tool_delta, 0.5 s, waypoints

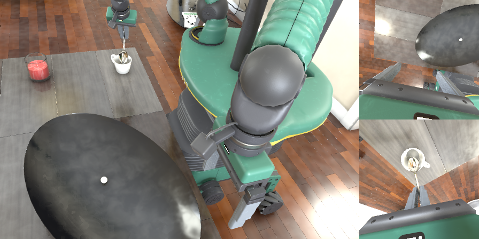R -159 650 1123, 1 89 45, -100 -1 3, 9. L 132 454 276, 0 100 0, -32 0 95, 110. Camera 797, 8 71 70, 99 -12 0

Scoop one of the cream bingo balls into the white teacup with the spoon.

R499501501500500500492 L500500500
